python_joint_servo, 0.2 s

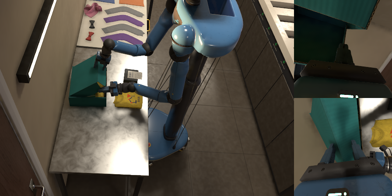R joints -27 18 102 -8 -105 -66, 535 -19 255, 28 0 -96, -96 0 -28, 52. L joints -28 -14 91 -91 -32 104, 516 118 169, 98 8 -18, -10 99 -10, 3. Torso joints 813. Base. Camera 388 1305 1653, -11 -61 -79, -99 0 13
right.servo_j([-0.465, 0.311, 1.784, -0.132, -1.837, -1.158])
right.gripper.move(0.052)
left.servo_j([-0.491, -0.251, 1.596, -1.590, -0.564, 1.808])
left.gripper.move(0.003)
torso.move(0.813)
base.move(0.000, 0.000, 0.000)

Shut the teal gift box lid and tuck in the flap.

right.servo_j([-0.459, 0.311, 1.763, -0.127, -1.814, -1.168])
right.gripper.move(0.050)
left.servo_j([-0.487, -0.257, 1.605, -1.596, -0.546, 1.822])
left.gripper.move(0.000)
